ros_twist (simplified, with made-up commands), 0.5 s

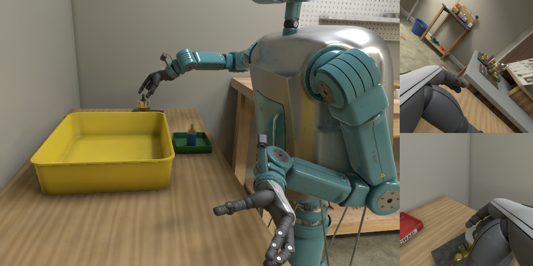R 508 -469 125, 60 21 -77, 33 -94 0, 49, tips 15 3 124, 15 91 126, 6 43 74. L 362 400 78, 88 46 -13, 47 -87 17, 96, tips 15 12 123, 21 -106 124, 4 -106 125. Base. Camera 522 797 390, -19 -93 -33, -98 18 4

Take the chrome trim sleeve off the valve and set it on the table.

right_twist: {linear: {x: -0.032, y: -0.107, z: 0.004}, angular: {x: 0.00, y: 0.00, z: -0.35}}
right_gripper: {position: 0.050}
right_thumb: {thumb_x: 0.000, thumb_y: 0.000, thumb_z: 0.000}
right_index: {index_x: 0.000, index_y: -0.001, index_z: -0.002}
right_middle: {middle_x: 0.000, middle_y: 0.000, middle_z: 0.000}
left_twist: {linear: {x: 0.000, y: 0.000, z: 0.000}, angular: {x: 0.00, y: 0.00, z: 0.00}}
left_gripper: {position: 0.096}
left_thumb: {thumb_x: 0.000, thumb_y: 0.000, thumb_z: 0.000}
left_index: {index_x: 0.000, index_y: 0.000, index_z: 0.000}
left_middle: {middle_x: 0.000, middle_y: 0.000, middle_z: 0.000}
cmd_vel: {linear: {x: 0.000, y: 0.000}, angular: {z: 0.000}}
